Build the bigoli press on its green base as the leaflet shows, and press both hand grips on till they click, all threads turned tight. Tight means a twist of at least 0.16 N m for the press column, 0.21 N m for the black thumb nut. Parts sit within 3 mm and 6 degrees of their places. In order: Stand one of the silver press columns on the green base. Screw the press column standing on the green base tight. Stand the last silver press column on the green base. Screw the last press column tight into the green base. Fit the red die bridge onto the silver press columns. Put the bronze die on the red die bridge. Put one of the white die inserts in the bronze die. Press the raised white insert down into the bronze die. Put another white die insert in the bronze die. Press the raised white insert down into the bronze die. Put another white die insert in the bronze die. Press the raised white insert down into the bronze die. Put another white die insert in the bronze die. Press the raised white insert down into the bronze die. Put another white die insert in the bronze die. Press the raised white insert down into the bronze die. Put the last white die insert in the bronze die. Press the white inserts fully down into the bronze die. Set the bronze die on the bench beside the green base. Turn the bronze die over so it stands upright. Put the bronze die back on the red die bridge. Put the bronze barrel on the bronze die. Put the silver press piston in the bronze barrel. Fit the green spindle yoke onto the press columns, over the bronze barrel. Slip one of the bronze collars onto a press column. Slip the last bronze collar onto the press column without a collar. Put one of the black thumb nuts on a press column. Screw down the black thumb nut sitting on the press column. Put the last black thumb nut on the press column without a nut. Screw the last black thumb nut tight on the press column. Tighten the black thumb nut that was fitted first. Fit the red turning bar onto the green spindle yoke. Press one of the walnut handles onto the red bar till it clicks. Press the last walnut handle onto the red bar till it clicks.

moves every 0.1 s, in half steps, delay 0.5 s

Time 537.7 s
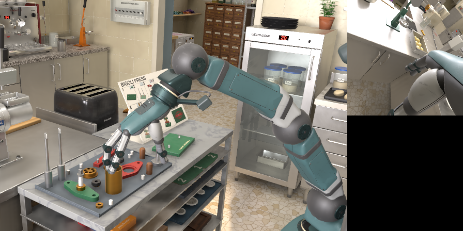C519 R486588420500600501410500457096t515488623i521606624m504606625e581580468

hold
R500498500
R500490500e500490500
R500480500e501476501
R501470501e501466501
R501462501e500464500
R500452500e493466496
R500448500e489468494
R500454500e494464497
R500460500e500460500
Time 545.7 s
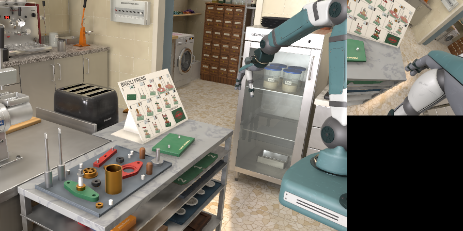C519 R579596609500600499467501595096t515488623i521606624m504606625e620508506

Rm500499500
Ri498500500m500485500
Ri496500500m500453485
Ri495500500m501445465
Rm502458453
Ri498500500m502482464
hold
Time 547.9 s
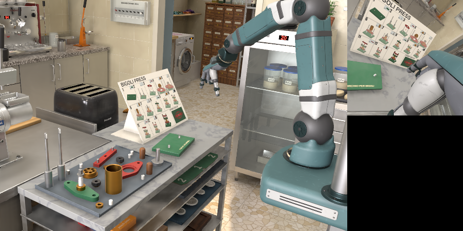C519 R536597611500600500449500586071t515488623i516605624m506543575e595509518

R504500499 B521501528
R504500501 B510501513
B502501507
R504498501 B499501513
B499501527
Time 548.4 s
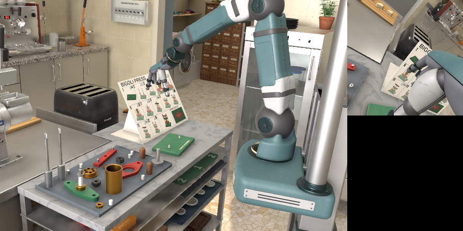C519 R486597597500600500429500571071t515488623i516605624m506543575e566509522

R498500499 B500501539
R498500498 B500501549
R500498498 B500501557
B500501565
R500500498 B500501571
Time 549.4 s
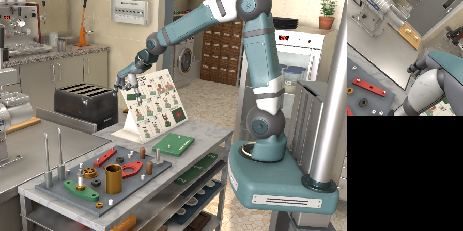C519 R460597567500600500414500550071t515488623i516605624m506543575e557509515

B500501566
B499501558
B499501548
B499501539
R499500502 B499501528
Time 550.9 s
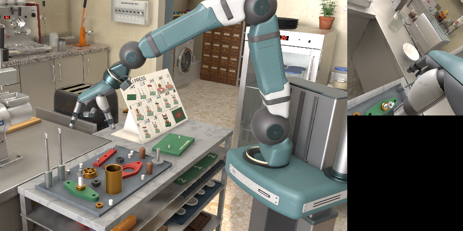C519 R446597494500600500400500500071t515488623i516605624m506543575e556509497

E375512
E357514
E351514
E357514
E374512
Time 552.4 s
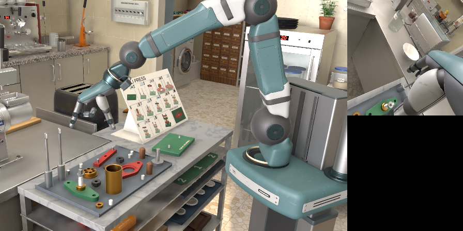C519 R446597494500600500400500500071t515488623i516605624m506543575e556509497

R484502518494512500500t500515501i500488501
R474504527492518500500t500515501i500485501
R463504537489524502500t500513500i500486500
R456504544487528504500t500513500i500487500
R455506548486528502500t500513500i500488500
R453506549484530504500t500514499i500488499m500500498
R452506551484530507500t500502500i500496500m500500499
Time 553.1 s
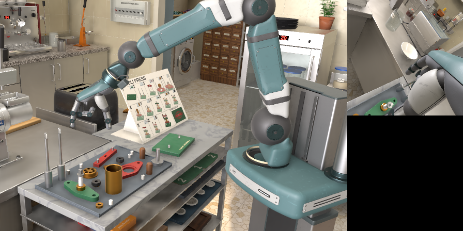C519 R444597496500600498400500505057t515497624i516596625m506543575e554509498

R452506554486530508500t500499500i500499500
R452508554486528508500t501516496i502482496m500500499
R449508554486528508500t499500500i499500500m500500501
R447506555484528509500t500498501i499505501
R449506556486528511500
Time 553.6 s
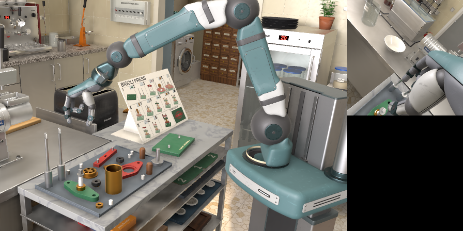C519 R433599507496599486405500530027t515517624i516576625m506543574e544512501

R450506555487526512500
R459506547488522511500t500499500
R469508534491516508500
R484512521
R493516510500502503500
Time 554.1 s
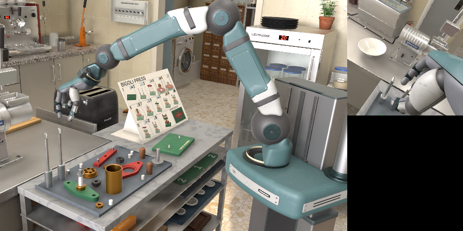C519 R418600520484595474416501555020t515522624i516571625m506543574e533518506

R498512504
hold
R501500499
hold
hold
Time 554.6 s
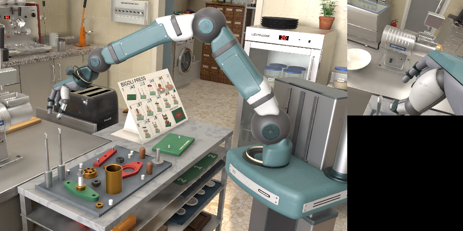C519 R408602531472591469427501568026t515518625i515575626m506543574e526524510

hold
R504512510500502500500
R508526520500504500500
R509540524500504500500
R509552522500504500500
R507570513
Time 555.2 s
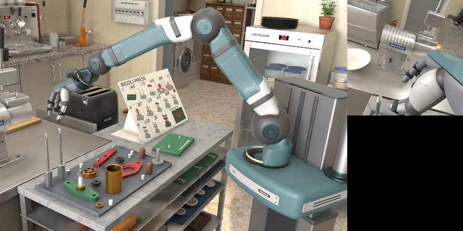C519 R407604531471591469427500568026t515518625i515575626m506543574e525524510

R503586506
R499594501
R500596500
R501596499
R500590500
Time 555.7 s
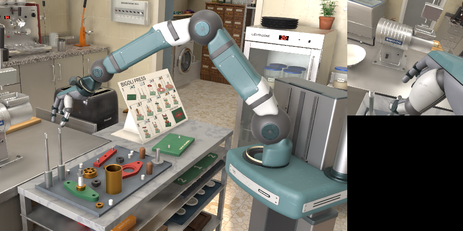C519 R409612535470591470429500570026t515518625i515575626m506543574e523526512

R501574501
R501558501
R501542501
R500530500
R500514500
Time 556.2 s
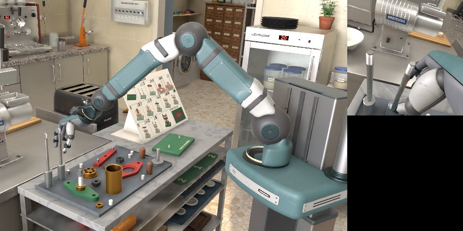C519 R409637536470591470429500571026t515518625i515575626m506543574e514536515

R500504500
hold
Rt500506500i500495500
hold
Ri500494500
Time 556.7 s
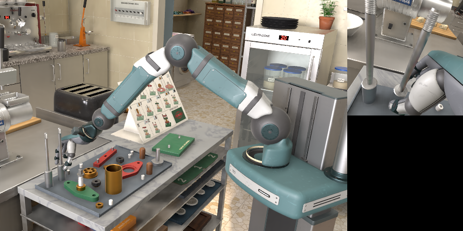C519 R409652536470591470429500571026t515518625i515575626m506543574e508544516

Rt500505500i500494500
Rt500504500i500494500
Rt500505500i500494500
Rt500499500i500494500
Ri501494500
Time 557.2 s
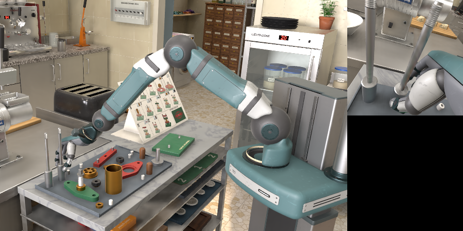C519 R409653536470591470429500571019t515523625i515571626m506543574e508544516

Rt500508498i501493498m500500499
Rt501517495i502487495m500500497
Rt502524493i503482493
Rt502522493m500500497
Rt502521494m500500497
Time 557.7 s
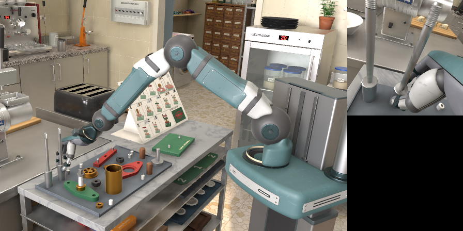C519 R409653536470591470429500571013t515526625i515564626m506543574e508544516

Rm500500497
Rm500500497
hold
Rm500500497
R500490500
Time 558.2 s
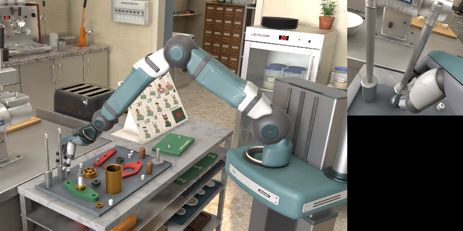C519 R409653536470591470429500571010t515528624i516563625m506544571e508544516

R500474500t503520494m500500497
R507456507500502500500
R521442516500504500500i502481493m500501498
R540448531500508500500
R561468547500512500500
R575484559500514500500
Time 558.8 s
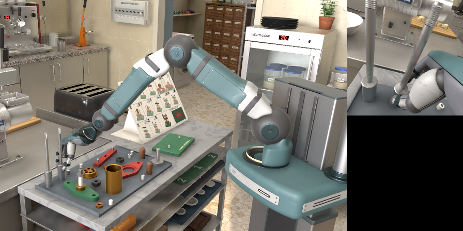C519 R409653536470591470429500571010t515528624i516563626m507544566e508544516

R579490563500514500500
R581492566500516500500
R583494565499516499500
R581494566499518499500
R581492566500518500500
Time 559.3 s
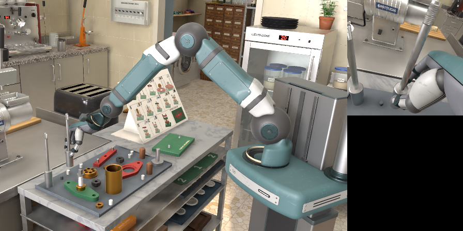C519 R418641542468591472433500575010t516528624i515563625m507545564e516534518

R583492568501518499500
R583492568501518499500
R583492568500520500500
R583492568500520500500
R583492568500520500500
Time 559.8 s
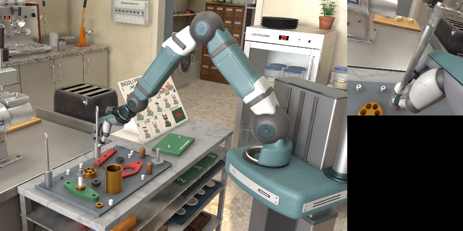C519 R439639560464590477446500584010t516528624i515563625m507545564e527526523

R584492566499522499500
R584494566499522499500
R581492566501520499500
R581492566501520499500
R584492566500522500500
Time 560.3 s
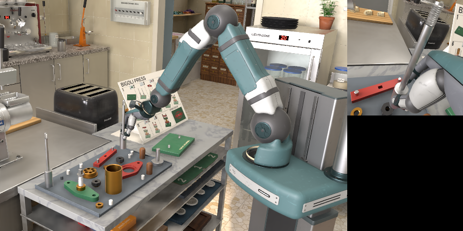C519 R461638578460590484462500593010t516528624i515563625m507545564e538522527

R584492566500522500500
R583492565500522500500
R572494556500518500500
R557496546501514499500
R539502529501510499500
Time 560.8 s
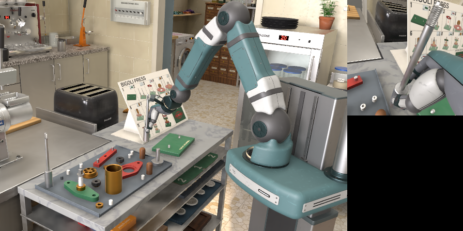C519 R483636595458591492481500598010t516528624i515563625m507545564e547519532

R519510515
R507512504
hold
hold
hold
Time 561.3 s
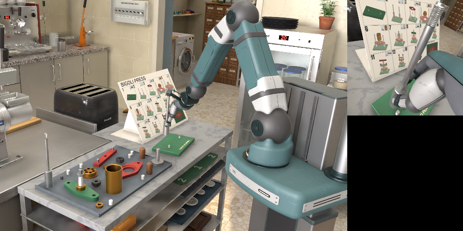C519 R502635611458591500499500600010t516528624i515563625m507545564e554519536

hold
R501508499
R500520497
R500526497
R502526496
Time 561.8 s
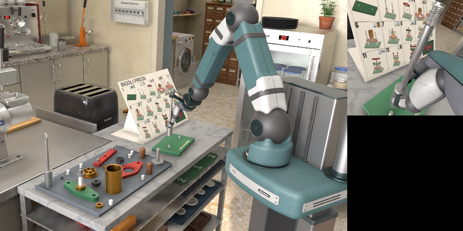C519 R504637613458591501501500600010t516528624i515563625m507545564e554520538

R502524496500500500500
R502524496
R502522496
R502520496
R500516497
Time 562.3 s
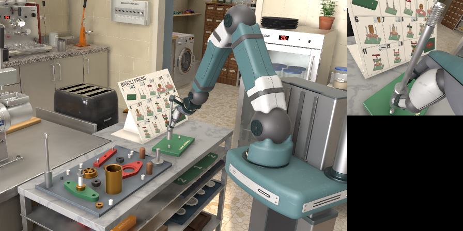C519 R504642612458591501501500600010t516528624i515563625m507545564e553521540

R500512500
R500504500
hold
hold
R500500500t501516496i502486496m500500499
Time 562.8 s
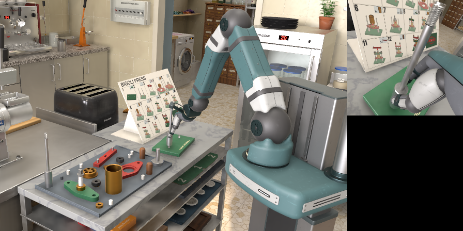C519 R505648611458591501501500600010t516528624i515563625m507545564e551525544

Rt500505499i501495499m500500499
Rt500499500i500501500m500500501
Rt500497500i500503500m500500501
Rt500495500i500505500
Rt500490499i500513499m500500502
Rt500493500i500510500m500497505
Rt500496500m500498508
Rt499500500m500499507
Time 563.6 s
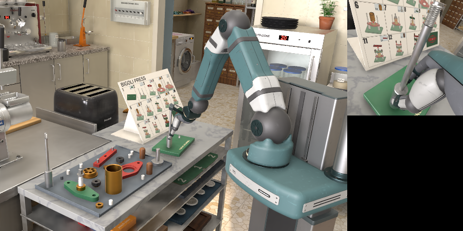C519 R504649611458591501501500600012t516526625i515563626m507545563e550526545

Rt500501500m500501505
hold
hold
R500480500
R500458500t500505500i500495500m500500501
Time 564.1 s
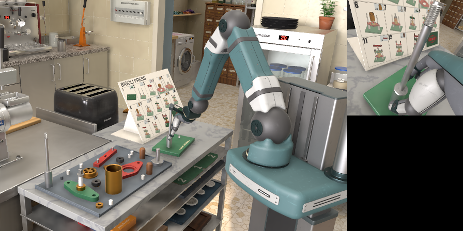C519 R505649611458591501501500600026t515517624i515575625m507542569e550526545

R501436499i500495499
R500418500i500496500
R499412499t500506499i500494499m500500499
R499412499t499500500i500501500m500501500
R500416500t500507499i501493499m500500499
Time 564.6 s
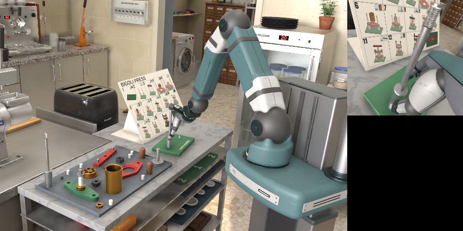C519 R504648611458591501501500600026t515518624i515576626m507543574e550525544

R499426501494500497500t500499500i500502500m500500501
R494456505476496484500
R493486510456492470500i499503501
R490500512446490463500
R491502511442486461500
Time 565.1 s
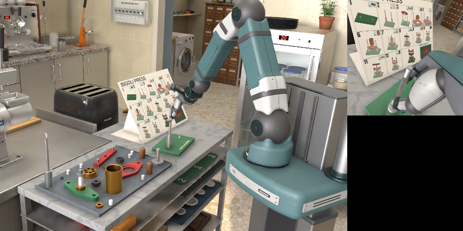C519 R505627611458591501501500600016t515525624i515569625m507543574e558515530

R494502508442488464500
R496504507449486469500
R493504504468464478500
R492500500488434490500
R492498494497410497500
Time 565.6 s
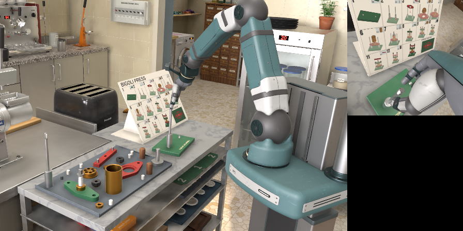C519 R504617612475593474499527596018t515524624i515570626m507543575e557516531

R490500493500396500500
R490500493500392500500
R492500491500390500500
R495500489500390500500
R498500486500388500500
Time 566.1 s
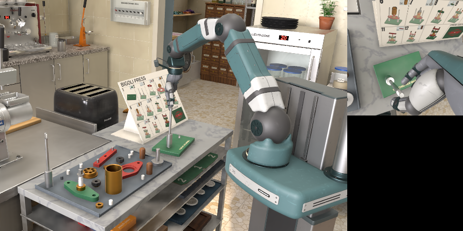C519 R503617612513580441483560578018t515524624i515570626m507543575e547529548

R499500487500388500500
R502498487500390500500
R506500489500390500500
R507500490500390500500
R509500492500390500500
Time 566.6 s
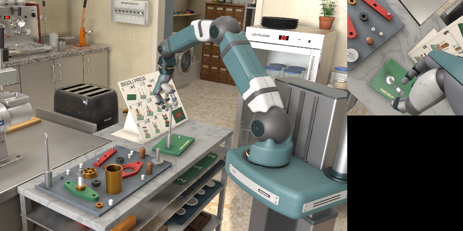C519 R503617612557580480425560527018t515524624i515570626m507543575e543531547

R510498493500390500500
R511498495500390500500
R511500498499392499500
R510500499499406499500
R507500502500426500500
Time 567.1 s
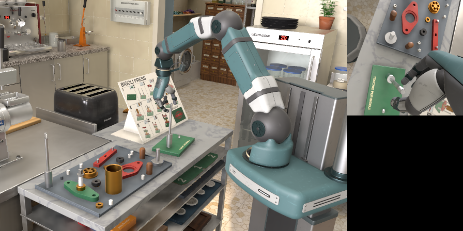C519 R503617611546580539439560448018t515524624i515570626m507543575e544526541

R504500502500458500500
R501500501500484500500
R500500500500498500500
hold
Rt500504501i500495500
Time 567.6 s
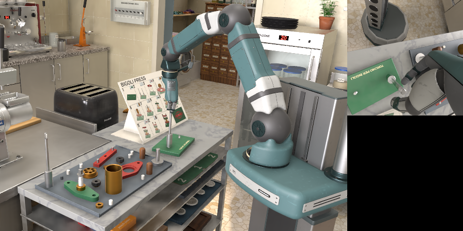C519 R504617610492580560510560421018t515524624i515570626m507543575e548521536

R500498500t500503500i500495499m500500499
R499498499t500504500i500494499m499500500
R500496497t500505500i501494500
Ri500496500
Rt500504500i500496500
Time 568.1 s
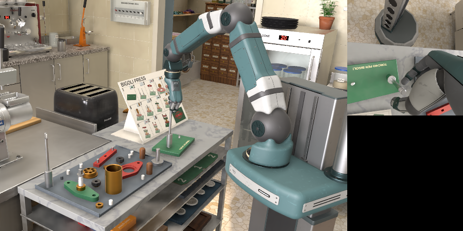C519 R504617610481580557525560424018t515524624i515570626m507543575e549520535

Rt500505500i500495500
Rt500505500i500499500
Rt500503499i500497499
Rt500508497i501492497m500500498
Rt501513495i502487495m501500497
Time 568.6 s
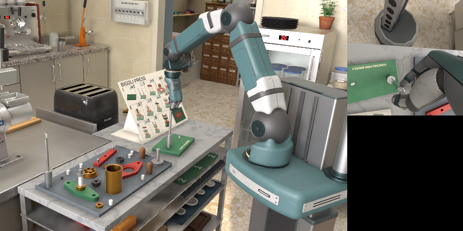C519 R504616610481580557525560424008t515530624i516562625m506543574e550520535

R499500499500504500500t501514495i502486495
R496500498500530500500m500500497
R493500498500562500500t501513496m500500497
R489498500500590500500m500500497
R487500501501606501500m500500497
R487500504501614501500
R488500508501616501500t504513496i502488496m500500497
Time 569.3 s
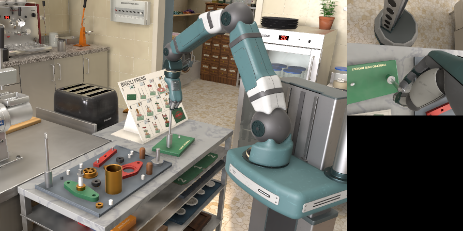C519 R504616610482580557524560424003t515533624i516559625m507543572e549520535

R490500510501616501500
R493500513501616501500m500500497
R495500513500614500500
R498500513500616500500
R501500513501614501500m500501498
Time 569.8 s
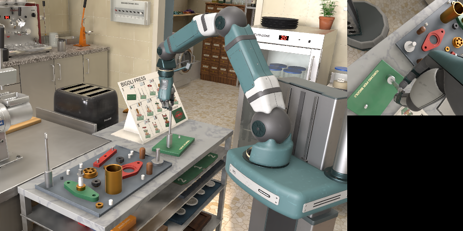C519 R504616610531580551460560431003t513533624i516559625m507544568e545524539

R504500513501614501500
R508500512500616500500
R510500510500616500500
R510500507500616500500
R513498505500614500500
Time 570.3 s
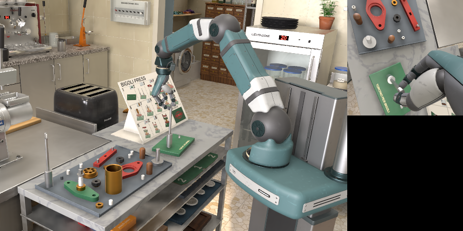C519 R503616611560580496420561504003t514533624i516559625m507544564e543530546

R513500502500614500500
R513500499500616500500t505514496
R513500496499614499500
R511500495497614500500
R509500492499616499500
